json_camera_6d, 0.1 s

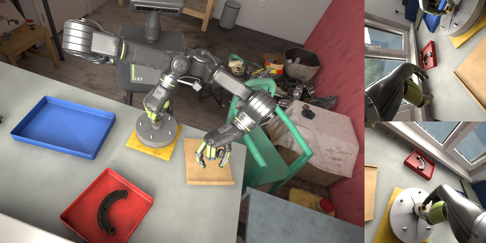R -94 -8 805, -15 63 77, -58 57 -58, 5, tips 15 32 125, 16 60 126, 6 44 66, -10 41 57, -21 40 53. L 93 128 654, -12 95 29, 99 8 14, 42, tips 15 -18 125, 24 -75 125, 7 -76 125, -10 -40 66, -22 -39 60. Base. Camera 733, 16 -63 -76
{"right": {"position": [-0.094, -0.008, 0.805], "rotation": [0.801, 0.532, -0.275, -0.579, 0.571, -0.582], "gripper": 0.005, "thumb": [0.015, 0.032, 0.125], "index": [0.016, 0.060, 0.126], "middle": [0.006, 0.044, 0.066], "ring": [-0.010, 0.041, 0.057], "little": [-0.021, 0.040, 0.053]}, "left": {"position": [0.093, 0.128, 0.654], "rotation": [-0.114, -0.305, 0.945, 0.986, 0.081, 0.145], "gripper": 0.042, "thumb": [0.015, -0.018, 0.125], "index": [0.024, -0.075, 0.125], "middle": [0.007, -0.076, 0.125], "ring": [-0.010, -0.040, 0.066], "little": [-0.022, -0.039, 0.060]}, "base": [0.000, 0.000, 0.000]}

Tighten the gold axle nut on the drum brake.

{"right": {"position": [-0.094, -0.008, 0.806], "rotation": [0.459, 0.729, -0.507, -0.875, 0.272, -0.401], "gripper": 0.000, "thumb": [0.017, 0.046, 0.120], "index": [0.018, 0.046, 0.121], "middle": [0.006, 0.045, 0.064], "ring": [-0.010, 0.041, 0.057], "little": [-0.021, 0.041, 0.052]}, "left": {"position": [0.092, 0.127, 0.654], "rotation": [-0.113, -0.305, 0.946, 0.986, 0.082, 0.145], "gripper": 0.042, "thumb": [0.015, -0.018, 0.125], "index": [0.024, -0.075, 0.125], "middle": [0.007, -0.076, 0.125], "ring": [-0.010, -0.040, 0.066], "little": [-0.021, -0.039, 0.060]}, "base": [0.000, 0.000, 0.000]}
